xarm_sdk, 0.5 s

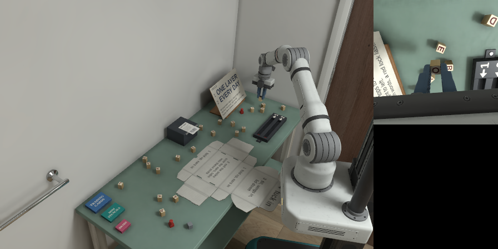R 273 -656 84, 0 0 -100, -91 41 0, 17. Base. Camera 365 1089 1123, 15 -79 -59, -98 -19 1
arm.set_servo_cartesian([272.8, -656.2, 83.5, 180.0, 0.2, -114.2])
arm.set_gripper_position(129)
base.move(0.0, 0.0, 0.0)

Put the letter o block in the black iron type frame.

arm.set_servo_cartesian([207.7, -547.6, 79.8, 179.7, 0.6, -114.7])
arm.set_gripper_position(2)
